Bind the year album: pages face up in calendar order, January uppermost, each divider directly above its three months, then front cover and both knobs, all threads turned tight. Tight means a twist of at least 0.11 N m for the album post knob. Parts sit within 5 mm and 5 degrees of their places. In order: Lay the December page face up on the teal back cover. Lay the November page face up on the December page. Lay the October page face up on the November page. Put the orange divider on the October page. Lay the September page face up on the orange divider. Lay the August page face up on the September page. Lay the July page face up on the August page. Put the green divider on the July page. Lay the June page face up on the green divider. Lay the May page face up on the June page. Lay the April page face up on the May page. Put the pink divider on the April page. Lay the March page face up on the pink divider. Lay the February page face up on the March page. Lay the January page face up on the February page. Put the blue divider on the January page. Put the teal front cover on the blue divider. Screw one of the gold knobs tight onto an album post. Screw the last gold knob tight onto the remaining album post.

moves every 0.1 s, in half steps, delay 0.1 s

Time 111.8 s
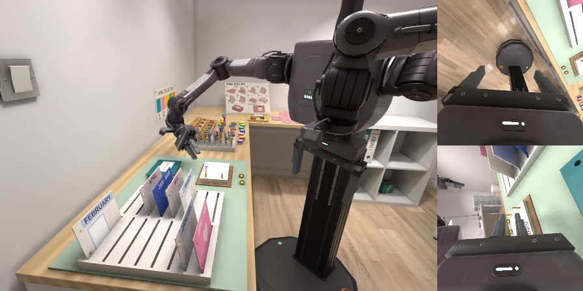C521 R483592452548548426449583521020e510511534 L559566355506598517440490579110e625481323

R486480440498496537500
R486480438498496537500
R484482438500496537500
R484484438500496537500
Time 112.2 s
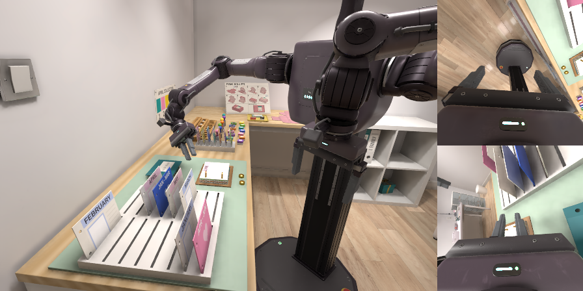C521 R479588438535559427427566518020e510510533 L559566355506598517440490579110e625481323

R484484438498496537500
R484486440498496537500
R484486440498496537500
R484486440498496535500
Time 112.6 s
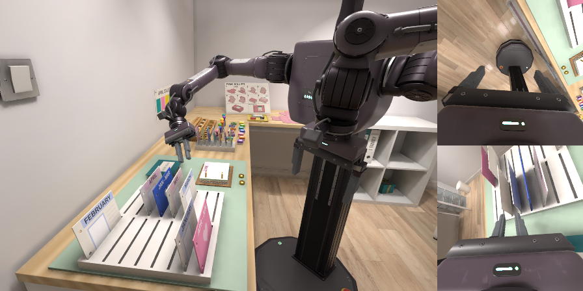C521 R474585425520567428411543516020e507510530 L559566355506598517440490579110e625481323

R485486444499496533500
R490488457500498527500
R494492473500498518500
R499494486498498511500
